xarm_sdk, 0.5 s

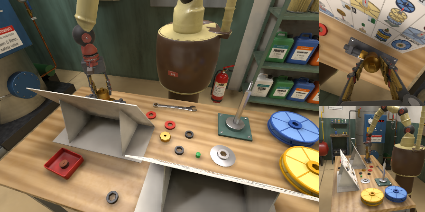R 507 -247 103, 0 0 -100, 68 -73 0, 52. Camera 930 341 580, -64 -39 -66, -50 87 -3
arm.set_servo_cartesian([507.5, -247.1, 102.5, -179.9, -0.1, 43.1])
arm.set_gripper_position(336)

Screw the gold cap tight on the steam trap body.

arm.set_servo_cartesian([508.5, -246.7, 102.3, -179.9, 0.1, 5.0])
arm.set_gripper_position(276)
